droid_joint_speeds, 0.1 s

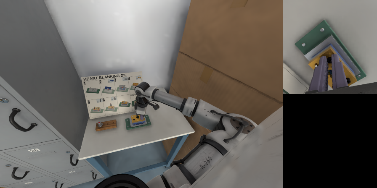R joints 94 98 -88 121 -82 87 156, 587 -226 69, 1 0 -100, -77 63 -1, 8. Torso joints 621. Base. Camera 246 -40 574, 69 -36 -63, -47 -89 0

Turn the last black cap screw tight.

[0.00, 0.00, 0.00, 0.00, 0.00, 0.00, 0.00, 0.79, 0.000, 0.000, 0.000, 0.00]
